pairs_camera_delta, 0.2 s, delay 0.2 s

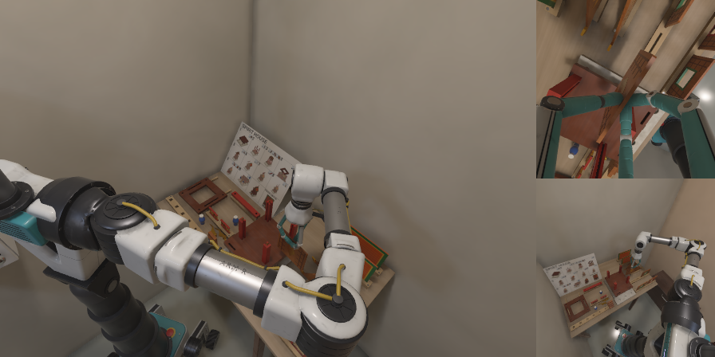R 80 213 909, -6 72 69, -74 43 -51, 1, tips 0 -10 199, 4 3 199, -4 3 199. Base. Camera 1037, 7 -72 -69

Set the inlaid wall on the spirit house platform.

position x=-13 y=-107 z=+36 rotation rx=+0.1 ry=+0.3 rz=-0.3 grip=-1 thumb thumb_x=+0 thumb_y=+10 thumb_z=-4 index index_x=-12 index_y=-8 index_z=-5 middle middle_x=+11 middle_y=-9 middle_z=-5 | base forward=+0 left=+0 turn_left=+0.0
